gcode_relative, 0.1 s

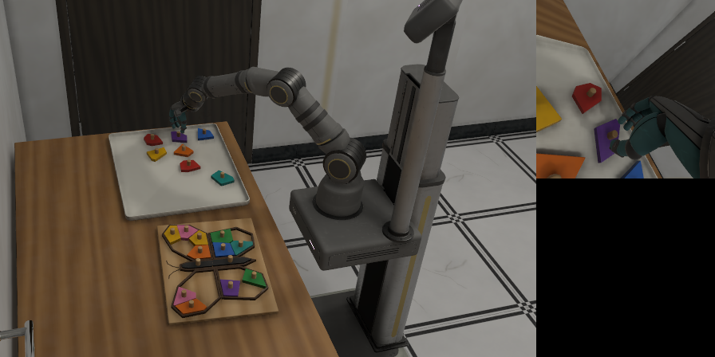R 445 -447 848, 0 0 -100, 36 -93 0, 26, tips 12 20 104, 20 58 105, 5 58 105. Base. Camera 808 1453 2053, -27 -76 -59, -95 29 6

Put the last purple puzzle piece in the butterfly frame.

G91 G1 X0.4 Y-0.2 Z-6.6 A-0.1 B-0.2 C0.0 S21.5
M100 (thumb) 0.5 2.0 0.0
M100 (index) 0.0 -2.0 0.0
M100 (middle) 0.0 -2.0 0.0
